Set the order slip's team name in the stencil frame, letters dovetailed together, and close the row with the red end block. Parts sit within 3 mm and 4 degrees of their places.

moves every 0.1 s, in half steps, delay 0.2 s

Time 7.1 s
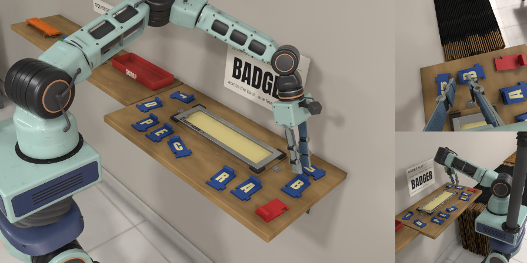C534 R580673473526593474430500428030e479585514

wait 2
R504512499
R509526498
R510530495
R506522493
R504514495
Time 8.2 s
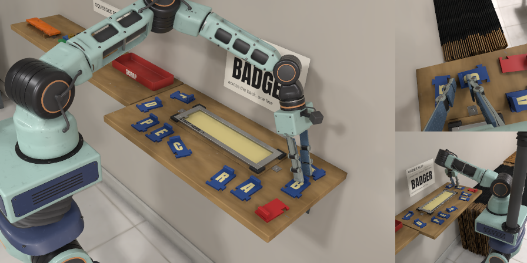C534 R582679472526593474430500428030e482589513

hold
hold
hold
hold
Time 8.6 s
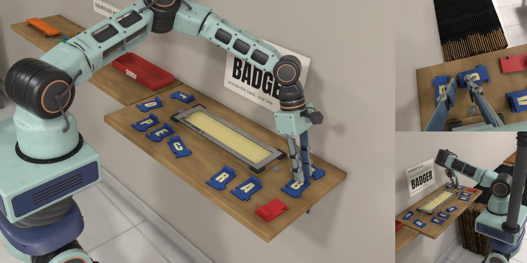C534 R582680472527593474430500428021e482589513

hold
hold
hold
R500478500
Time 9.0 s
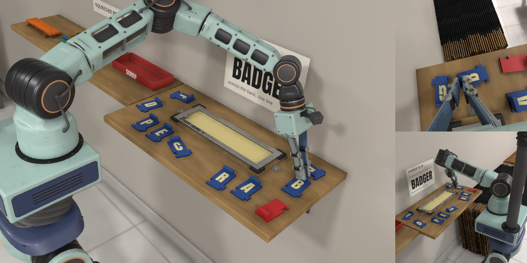C534 R582680472526593474430500428009e482589513

R497456503
R480446523
R461452545498500501500
R443468564495502503500
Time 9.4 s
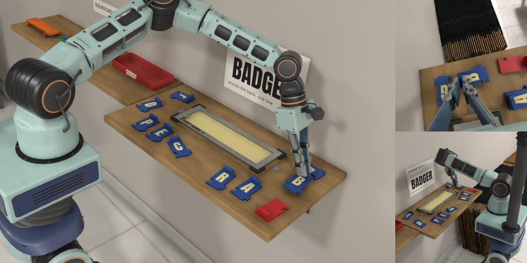C534 R582675472527593474430500428009e481586513

R434486574
R433496578497502503500
R433498578
R433500578497502503500
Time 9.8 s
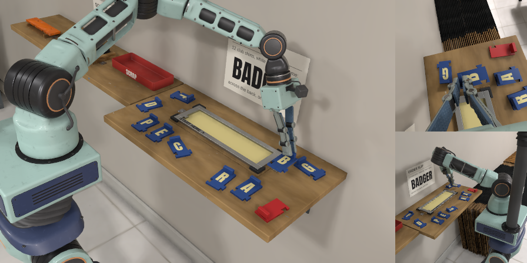C534 R571668485526593473430498429009e468582521

R431500577
R431500577497500503500
R431502577
R433502578499502504500
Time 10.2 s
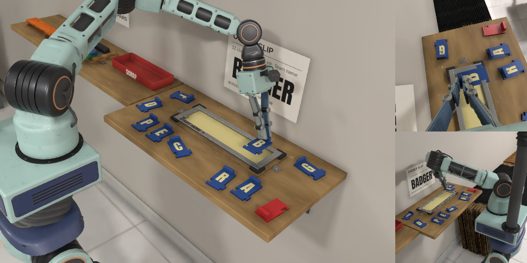C534 R556668502524592471429496429009e453583529

R433500576497502503500
R435500578497502503500
R433500578
R433502576499500504500
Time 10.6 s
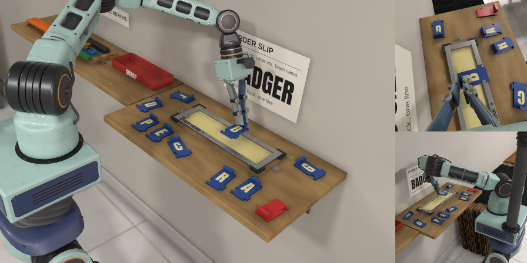C534 R539668521522592468429493430009e436585534

R436504573499500504500
R444510567497502503500
R452516555
R468524536
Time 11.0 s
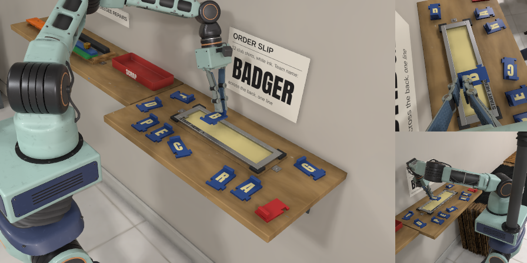C534 R527668536520592467429491430009e429587535

R483526520
R493516508
hold
R500500500
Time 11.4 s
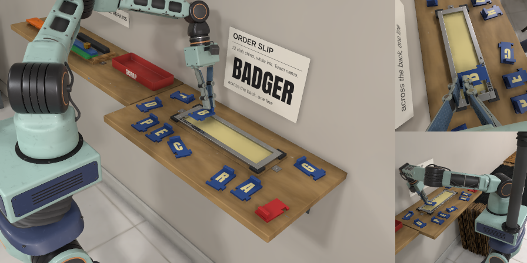C534 R519673545519592466428490431009e425591537

hold
hold
hold
R488512513499500502500
R475522526499498502500
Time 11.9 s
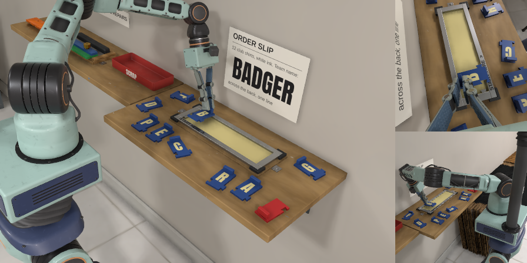C534 R519673545519592466428490431009e425591537

R480520525
R490510518
R497504511
R496500507502500499500
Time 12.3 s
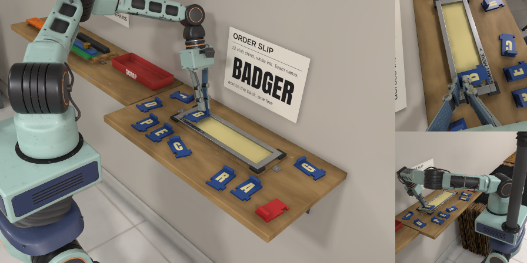C534 R516677549519592466429489430009e424594537

R496500505506500493500
R498500501509500492500
R498500501509500492500
R498502501507500492500
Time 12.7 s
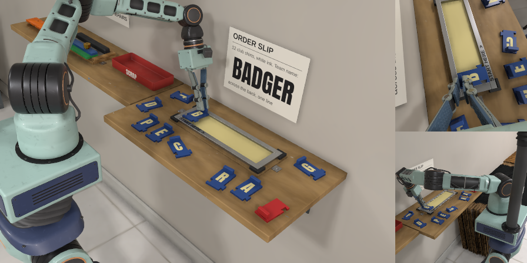C534 R515677550520592468428492431009e422594537

R498504499506500493500
R500506500506500495500
R500506500
hold
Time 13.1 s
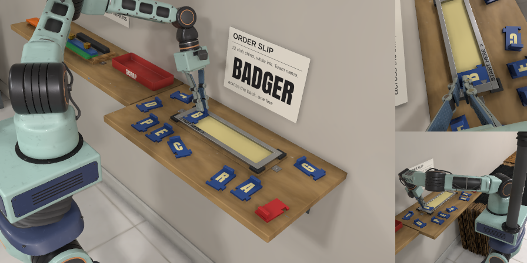C534 R514678550526593473428500431009e417593537

hold
R499504502501500498515
hold
hold
R500502500500500500500
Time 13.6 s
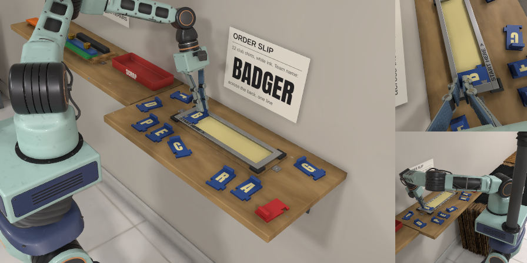C534 R514678550526593473428501431009e416592537

hold
hold
R500490500
R501468498
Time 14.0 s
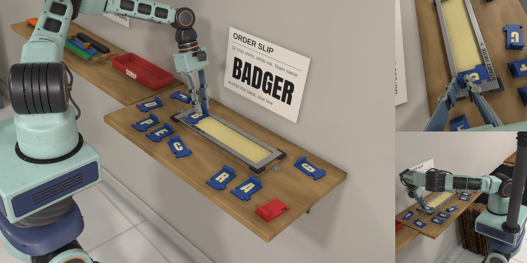C534 R514678550527593474428501431023e416593537

R508454481
R519458449501500502500
R531472424
R538486409
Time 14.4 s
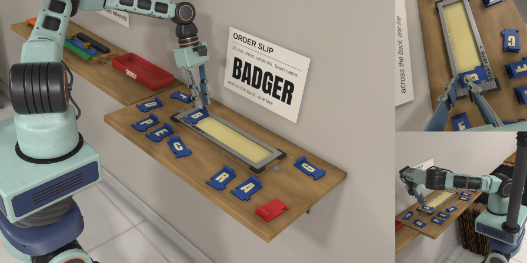C534 R515672549527593474428501431024e416589536

R540496403
R538498401501502502500
R538500403
R540500403
